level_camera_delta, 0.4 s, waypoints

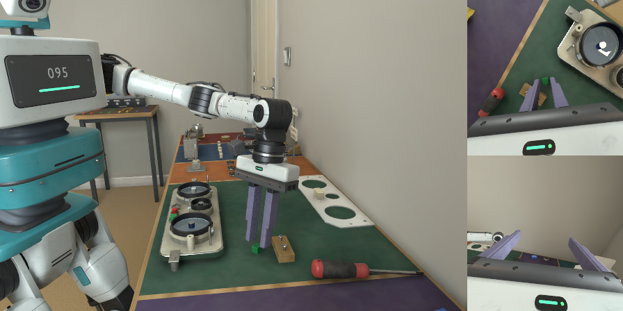R -205 -101 328, 100 7 6, 6 -11 -99, 128. L 42 362 589, -12 98 -12, -72 0 70, 28. Base. Camera 395, -1 29 96, 100 3 0

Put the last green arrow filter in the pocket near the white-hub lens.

R500500500 L498511499499501501500 B500500500
